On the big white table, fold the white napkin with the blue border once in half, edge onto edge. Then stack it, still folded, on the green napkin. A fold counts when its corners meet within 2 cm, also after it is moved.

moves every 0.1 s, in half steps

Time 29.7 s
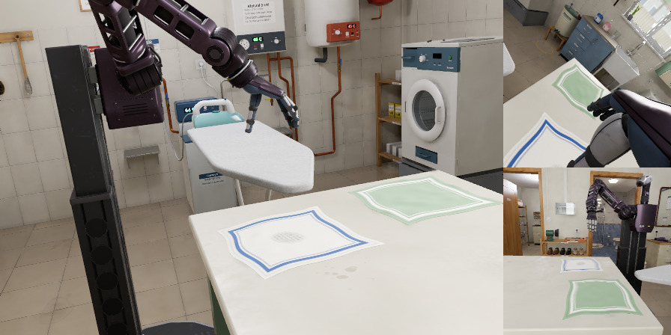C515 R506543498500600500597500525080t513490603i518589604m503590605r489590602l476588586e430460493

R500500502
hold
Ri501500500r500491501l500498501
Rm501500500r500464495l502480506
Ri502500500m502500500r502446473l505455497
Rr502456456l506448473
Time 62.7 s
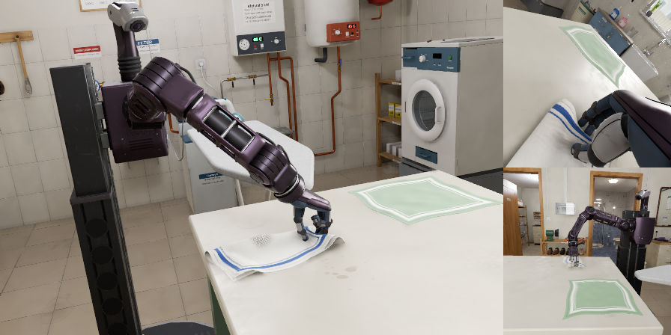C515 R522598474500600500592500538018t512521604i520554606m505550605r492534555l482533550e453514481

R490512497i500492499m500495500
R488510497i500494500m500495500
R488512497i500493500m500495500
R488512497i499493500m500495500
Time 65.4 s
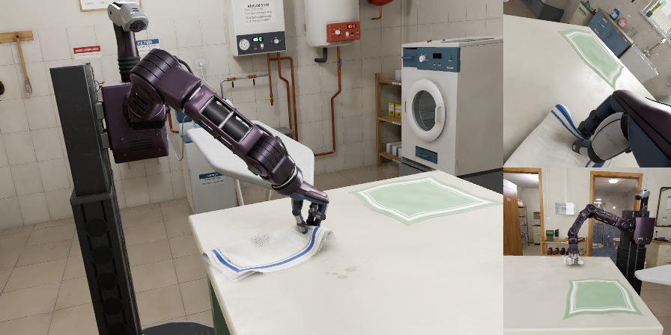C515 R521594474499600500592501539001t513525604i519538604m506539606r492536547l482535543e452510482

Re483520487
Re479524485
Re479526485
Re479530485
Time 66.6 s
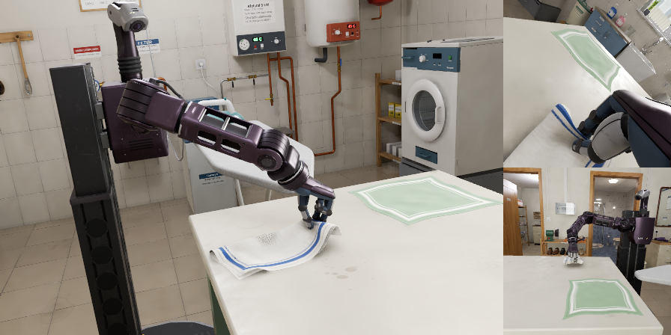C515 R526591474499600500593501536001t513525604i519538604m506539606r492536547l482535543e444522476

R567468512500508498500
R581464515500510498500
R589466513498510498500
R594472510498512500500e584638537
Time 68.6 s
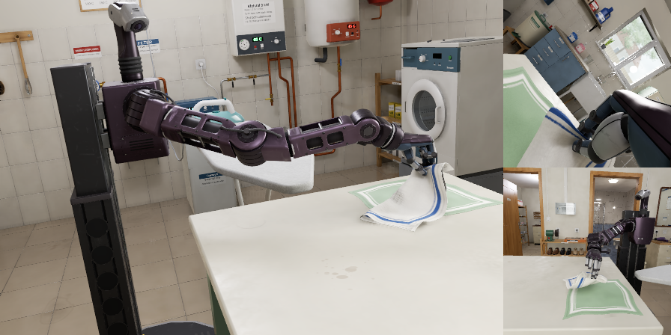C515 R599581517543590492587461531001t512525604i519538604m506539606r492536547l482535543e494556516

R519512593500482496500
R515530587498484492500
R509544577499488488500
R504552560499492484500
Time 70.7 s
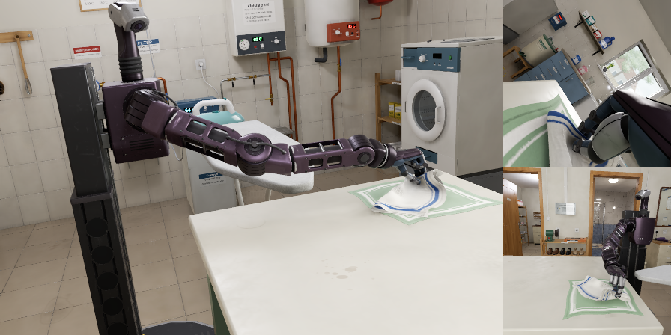C515 R603595539556583497576450541001t512525604i519538604m506539606r492536547l482535543e495566527

Rt500499499i502514502m500513500r500498503l500499503
Rt500489500i501521502m499520500r500497506l501498506
Rt500486501i500524500m499520500r500499506l500499504
Ri499514499m499516499
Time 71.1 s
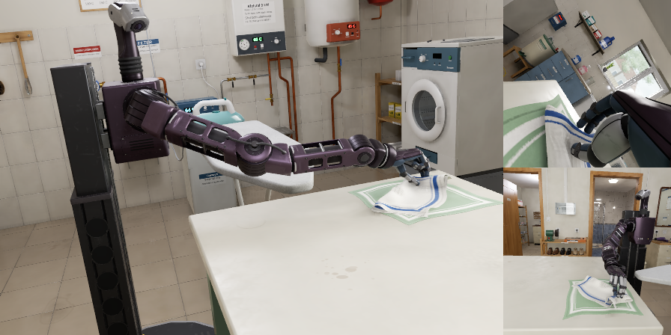C515 R603595539556583497576450541026t513518604i521557606m506557606r492533553l482533548e495566527

Rt500495500i499509499r500501503l500500501
Rm500504500r500500502l500500501
Rl500500501
Rl500500501
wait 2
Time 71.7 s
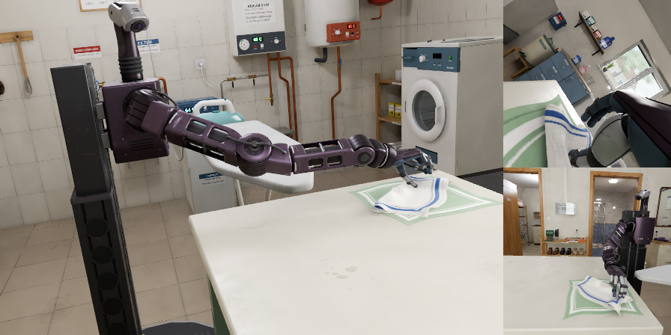C515 R603595539556583497576450541040t513513604i520566605m506566605r492534556l482533549e495566527

hold
R498496500
hold
R498494502
R496492504
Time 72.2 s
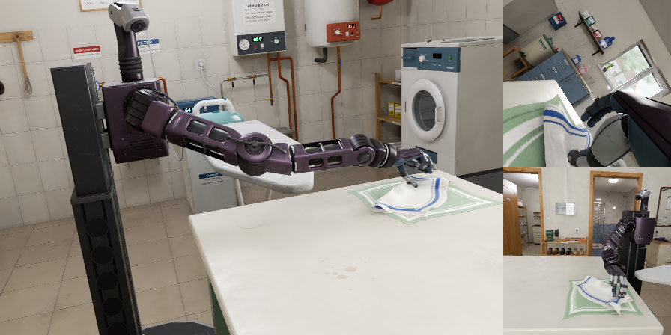C515 R603594539556583497576450541040t513513604i520566605m506566605r492534556l482533549e495565527

R496490502
R496490502
R498480502
R498468502
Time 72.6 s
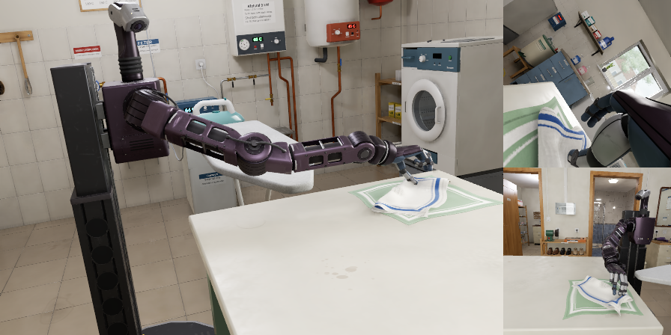C515 R603592539556583497576450541040t513513604i520566605m506566605r492534556l482533549e495565526

R492452502
R486442501
R476444503501504510500
R470452504503508522500
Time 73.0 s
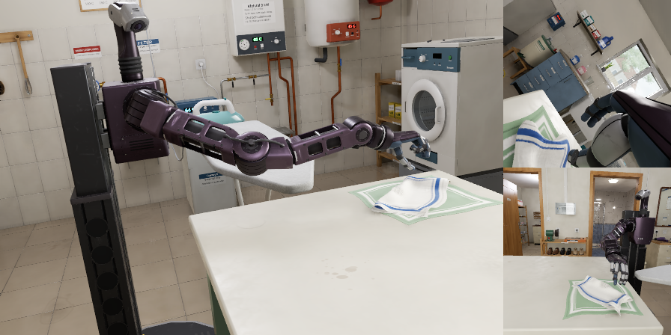C515 R600582539553585496579453540040t513513604i520566605m506566605r492534556l482533549e494564522

R460460506504510530500
R452466505506512534500e500492494
R446466505506512534500e503506512
R446468507506512536500e510510533
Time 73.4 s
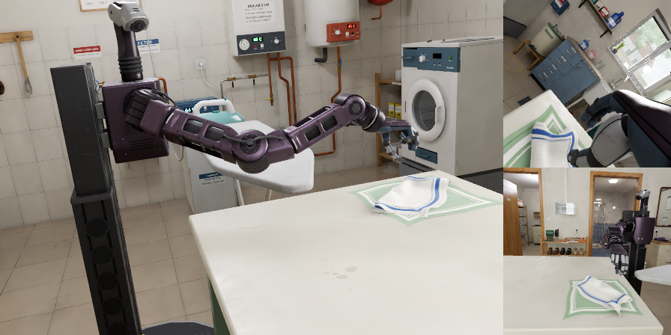C515 R590575540532595496590470532040t513513604i520566605m506566605r492534556l482533549e494562521

R446468505506514536500e513508543
R450472505506512534500e515502543
R466482504503506522500e508500529
hold
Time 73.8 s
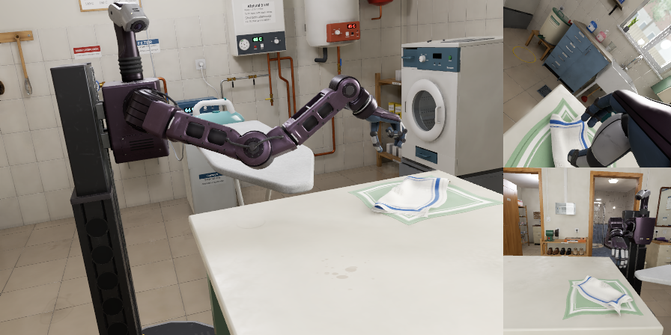C515 R582571541514599498596487525040t513513604i520566605m506566605r492534556l482533549e496563528

R496498502500500502500
hold
hold
hold
R522498531499494486500
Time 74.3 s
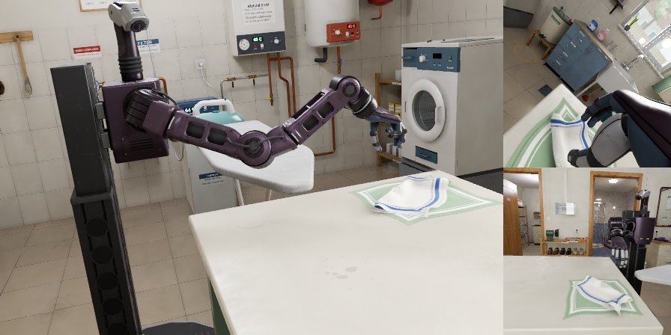C515 R582571541514599498596487525040t513513604i520566605m506566605r492534556l482533549e496563528

R546498561500488472500
R561498580500484464500
R561498580500484462500
R558498576500484464500
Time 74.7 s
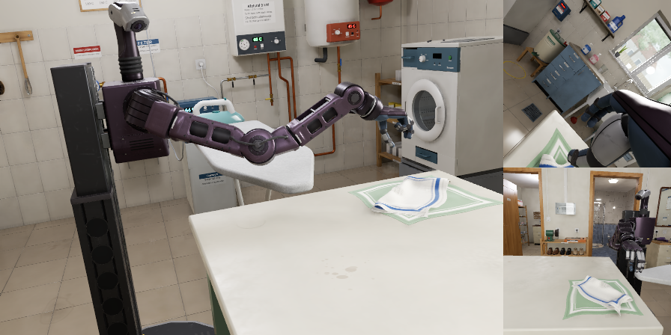C515 R595571555536593501587466535040t513513604i520566605m506566605r492534556l482533549e498563536

R552498567500486466500
R543498555500488472500
R533498544501490478500
R518498527501494486500
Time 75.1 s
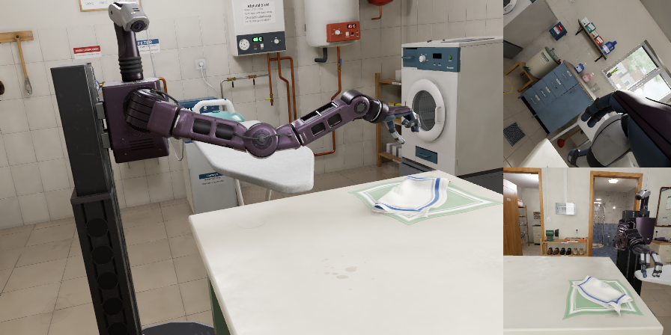C515 R604571565551586504578452541040t513513604i520566605m506566605r492534556l482533549e500561543

hold
hold
hold
hold
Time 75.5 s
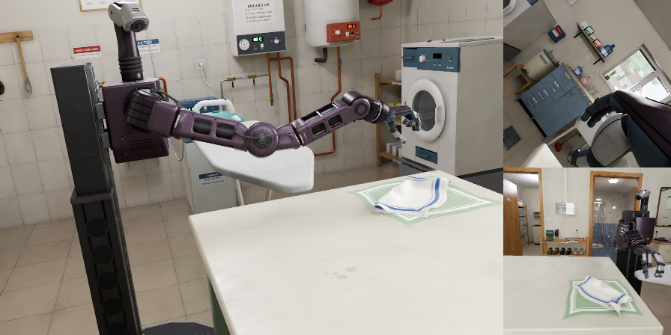C515 R604571566552585505577451541040t513513604i520566605m506566605r492534556l482533549e500561544

hold
hold
hold
hold
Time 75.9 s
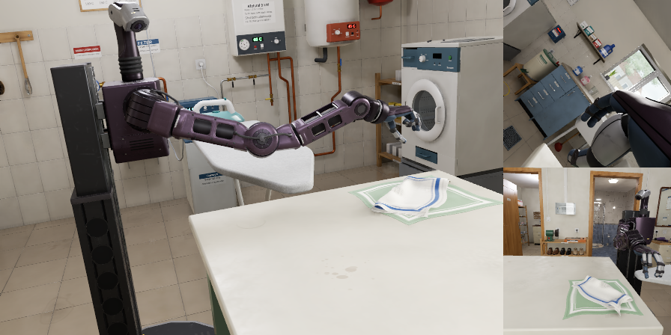C515 R604571566552585505577451541040t513513604i520566605m506566605r492534556l482533549e500561544

done
